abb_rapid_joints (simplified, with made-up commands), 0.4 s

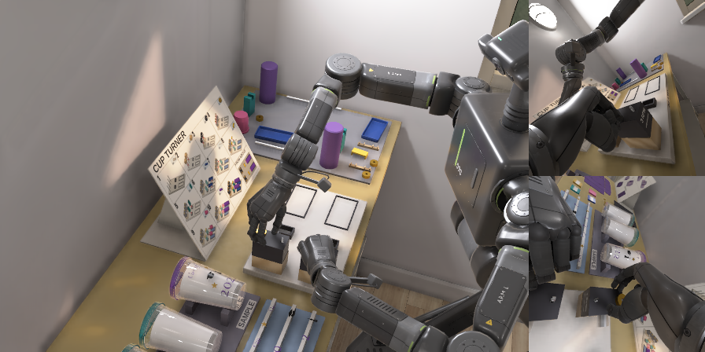R joints 93 22 -100 89 70 -48 35, 536 17 927, 0 -1 -100, 75 66 0, 31, tips 15 23 124, 24 69 125, 7 69 125, -10 40 66, -22 39 59. L joints 54 52 -65 100 132 -47 -74, 419 86 918, 1 -54 -84, -4 84 -54, 0, tips 21 -44 80, 18 -49 125, 6 -43 75, -10 -40 67, -22 -39 60. Torso joints 295. Base. Camera 669 1136 2029, -8 -77 -63, -100 6 6
T_ROB_R: MoveAbsJ [92.8,22.4,-100.2,89.2,70.2,-48.0,34.9], v10, fine, tool0;
T_ROB_R: g_MoveTo 30.9;
T_ROB_R: Set_thumb [14.7,23.5,124.3];
T_ROB_R: Set_index [24.0,69.4,125.4];
T_ROB_R: Set_middle [6.6,69.4,125.4];
T_ROB_R: Set_ring [-9.9,40.3,65.7];
T_ROB_R: Set_little [-21.6,39.1,59.1];
T_ROB_L: MoveAbsJ [54.1,52.3,-65.4,99.9,131.9,-46.9,-73.7], v10, fine, tool0;
T_ROB_L: g_MoveTo 0.0;
T_ROB_L: Set_thumb [21.1,-44.3,80.1];
T_ROB_L: Set_index [18.2,-49.1,125.1];
T_ROB_L: Set_middle [5.9,-43.4,74.6];
T_ROB_L: Set_ring [-9.7,-40.3,66.5];
T_ROB_L: Set_little [-22.4,-38.7,60.1];
Set_torso [295.2];
Set_base [0.0,0.0,0.0];

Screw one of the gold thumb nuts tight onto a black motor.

T_ROB_R: MoveAbsJ [92.9,23.0,-100.3,83.6,76.3,-45.9,25.9], v100, fine, tool0;
T_ROB_R: g_MoveTo 29.7;
T_ROB_R: Set_thumb [15.7,24.7,124.4];
T_ROB_R: Set_index [23.8,69.3,125.5];
T_ROB_R: Set_middle [6.1,69.6,125.3];
T_ROB_R: Set_ring [-10.0,39.7,65.0];
T_ROB_R: Set_little [-21.3,39.0,58.8];
T_ROB_L: MoveAbsJ [53.5,52.1,-66.1,99.6,131.0,-46.6,-74.0], v20, fine, tool0;
T_ROB_L: Set_thumb [21.1,-44.4,79.9];
T_ROB_L: Set_index [19.1,-36.9,119.9];
T_ROB_L: Set_middle [6.2,-43.4,75.4];
T_ROB_L: Set_ring [-9.6,-40.1,67.1];
T_ROB_L: Set_little [-22.8,-38.6,60.8];
Set_torso [294.0];
